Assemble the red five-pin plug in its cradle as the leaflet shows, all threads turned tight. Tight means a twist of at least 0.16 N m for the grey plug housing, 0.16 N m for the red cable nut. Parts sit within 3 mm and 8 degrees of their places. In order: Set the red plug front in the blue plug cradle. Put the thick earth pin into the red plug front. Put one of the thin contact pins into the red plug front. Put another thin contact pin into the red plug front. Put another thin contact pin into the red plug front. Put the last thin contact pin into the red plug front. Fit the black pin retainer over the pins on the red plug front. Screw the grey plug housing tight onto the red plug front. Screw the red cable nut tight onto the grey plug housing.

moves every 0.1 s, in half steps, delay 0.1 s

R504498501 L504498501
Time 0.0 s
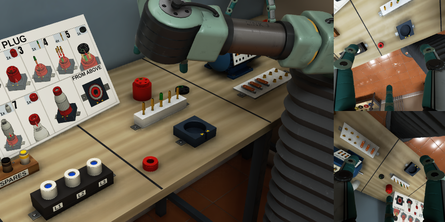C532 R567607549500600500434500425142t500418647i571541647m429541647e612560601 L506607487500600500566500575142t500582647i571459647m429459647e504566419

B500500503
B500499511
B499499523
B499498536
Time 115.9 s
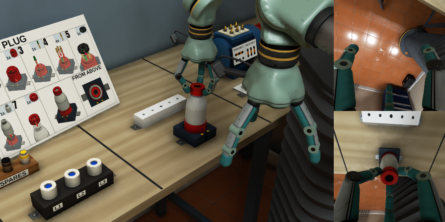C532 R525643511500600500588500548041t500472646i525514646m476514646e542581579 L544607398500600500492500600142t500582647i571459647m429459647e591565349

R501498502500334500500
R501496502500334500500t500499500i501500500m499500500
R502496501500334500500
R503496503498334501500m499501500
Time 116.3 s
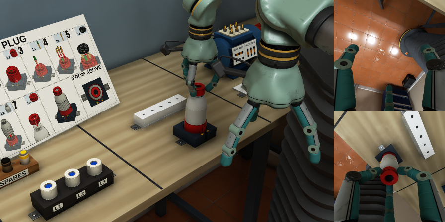C532 R524643510500600500520499598042t500471646i525514646m475514646e542574578 L544607398500600500492500600142t500582647i571459647m429459647e591565349

R503498503498334501500
R503498503500334500500t500499500i501501500m499501500
R502498501500334500500t500498500
R501496502500334500500t500498501i501501501m498500501
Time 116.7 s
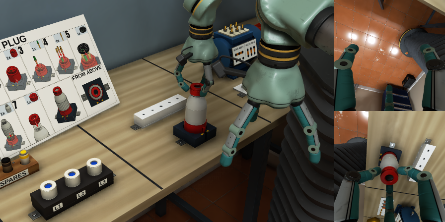C532 R525643511500600500438500578044t500470646i526515646m474515646e542569577 L544607398500600500492500600142t500582647i571459647m429459647e591565349

R502498501500334500500
R501498502500348500500
R502498501500370500500
R502498501500404500500t500505500i495497500m505497500
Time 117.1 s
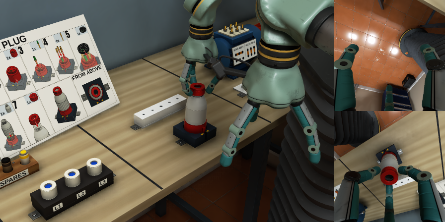C532 R524643511500600500401500516047t500469647i527515647m473515647e542565576 L544607398500600500492500600142t500582647i571459647m429459647e591565349

R502498501500442500500
Rt500505500m505497500
Rt500503499i496498498m505498498
Rt500513495i484490492m517491492
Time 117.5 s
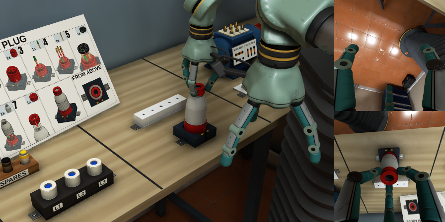C532 R525643510500600500401500483038t500473647i523514647m476513647e542563575 L544607398500600500492500600142t500582647i571459647m429459647e591565349

Rt500523489i473484484m528484483
R503496503500516500500t500524488i471483482m530483481
R502496501500544500500t500524488i471483482
R502496501500582500500i471483481
